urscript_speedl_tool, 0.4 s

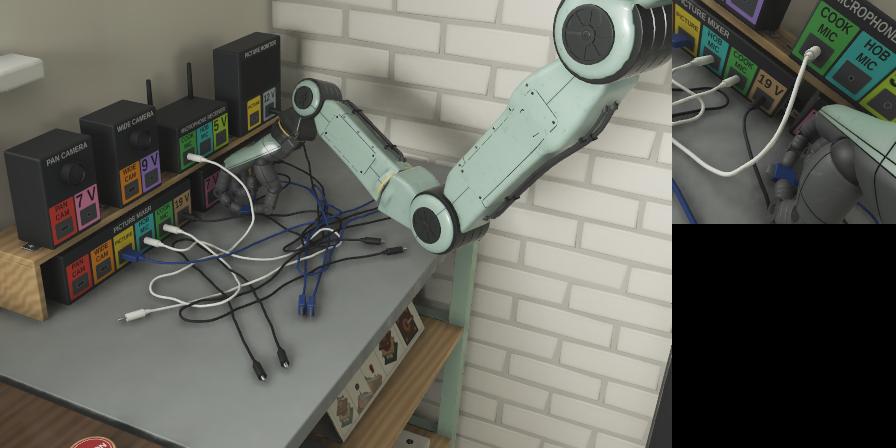R -151 701 1387, -3 100 -9, -95 0 32, 6, tips 22 38 128, 25 73 131, 8 53 77, -13 51 68. Base. Camera 707, 1 46 89, 100 -2 0

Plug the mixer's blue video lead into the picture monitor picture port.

speedl(in_tool([-0.001, 0.001, -0.007, -0.07, 0.00, 0.72]), a=5)
rq_move(255)
set_thumb([0.000, 0.000, 0.000])
set_index([0.000, 0.000, 0.000])
set_middle([0.000, 0.000, 0.000])
set_ring([0.000, 0.000, 0.000])
set_base([0.000, 0.000, 0.000])
